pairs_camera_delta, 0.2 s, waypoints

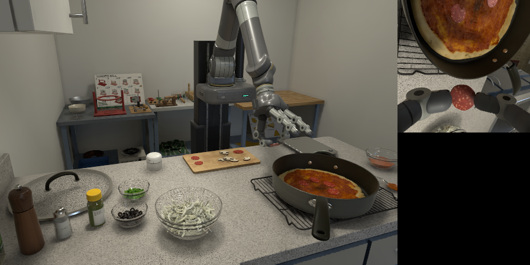R 254 38 908, 12 96 -26, 48 -29 -83, 25, tips 0 -26 158, 30 115 165, 0 22 160, -30 116 165. Base. Camera 1415, 0 -94 -33

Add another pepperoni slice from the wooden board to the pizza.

position x=+18 y=+6 z=-12 rotation rx=+3.5 ry=-2.0 rz=-0.2 grip=-3 thumb thumb_x=+0 thumb_y=+2 thumb_z=-1 index index_x=+0 index_y=+0 index_z=+0 middle middle_x=+0 middle_y=-2 middle_z=-1 ring ring_x=+0 ring_y=+0 ring_z=+0 | base forward=+0 left=+0 turn_left=+0.0
